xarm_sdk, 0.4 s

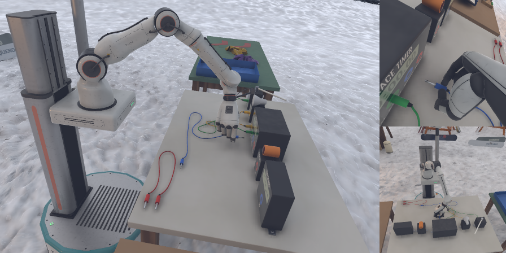R 714 106 31, 18 14 -97, -9 -98 -16, 0, tips 25 52 154, 26 82 156, 9 64 89, -15 61 80, -31 59 73. Base. Camera 567 -986 716, -6 86 -51, 99 12 8
arm.set_servo_cartesian([714.0, 106.3, 31.4, -170.8, -9.7, -6.6])
arm.set_gripper_position(0)
arm.move_thumb(24.9, 52.1, 153.5)
arm.move_index(26.3, 81.6, 156.0)
arm.move_middle(8.9, 63.8, 88.9)
arm.move_ring(-14.7, 60.7, 79.7)
arm.move_little(-31.1, 59.1, 72.6)
base.move(0.0, 0.0, 0.0)

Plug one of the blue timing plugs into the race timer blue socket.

arm.set_servo_cartesian([741.7, 107.7, 33.1, -171.0, -9.2, -8.6])
arm.move_thumb(26.1, 61.9, 149.1)
arm.move_index(27.8, 71.9, 151.5)
arm.move_middle(8.9, 63.8, 88.7)
arm.move_ring(-14.3, 60.5, 79.6)
arm.move_little(-30.4, 58.9, 73.1)
